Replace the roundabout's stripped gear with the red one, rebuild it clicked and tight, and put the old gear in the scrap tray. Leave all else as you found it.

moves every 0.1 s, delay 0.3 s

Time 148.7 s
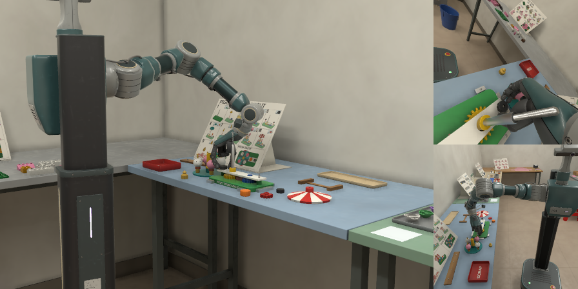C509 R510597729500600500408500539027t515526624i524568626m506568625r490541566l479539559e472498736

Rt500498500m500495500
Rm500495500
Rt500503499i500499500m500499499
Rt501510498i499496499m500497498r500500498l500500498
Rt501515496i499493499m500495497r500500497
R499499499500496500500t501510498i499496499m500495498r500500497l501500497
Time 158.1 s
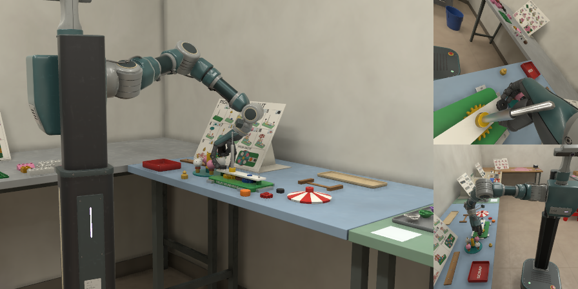C509 R510597729501600501406500535032t513523625i524570625m506570625r490540566l478539559e472499736

R499498497t503502500i500501500m500495500
Rt503502500m500495500
Rm500495500
R499500497499497500500t503508499i499496500m500498499
R499500497499493500500t504516497i499492499m500495497r500500498l501501498
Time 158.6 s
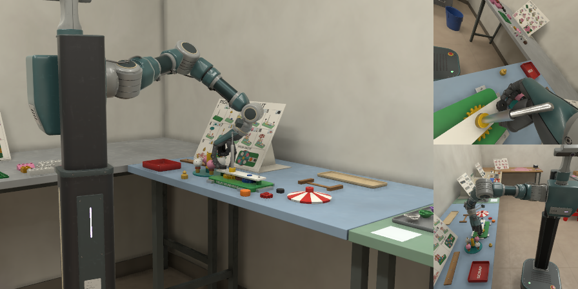C509 R510597729500600501406500535029t512522625i524568625m506563626r490540566l478539559e472499736

R499499497500484500500t505524494i499489497m500491495r500500497
R500499497500475499500t503520494i499489497m500490496r500500497l501500497
R500499498500463499500t502519494i498488497m500489496r500500497l500500498
R500499497499453499500m500488495r500500497l500500498
R500499497499449499500i498487496r500500497l500500498
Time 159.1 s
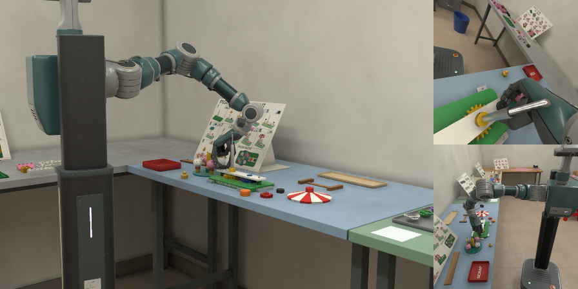C509 R510597729500600501402500520018t514531623i524566625m506561625r490540564l479540558e471500737

R501500498499448499500r500500497l501501498
R502500498499447499500
R502499498499446499500r500501497l500501498
R502499498499447499500
R502499498499447499500
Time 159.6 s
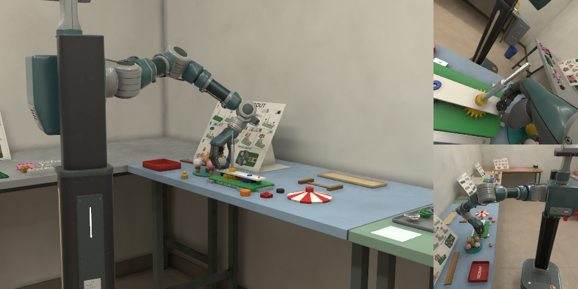C509 R509597729500600501425501434017t514531624i523565625m507561625r490540559l479540554e458503743

R502499498499447499500i499489497r499501499l500501499
R503499499499450499500
R503499500499467500500
Rt505519494r500501499l500500499
hold
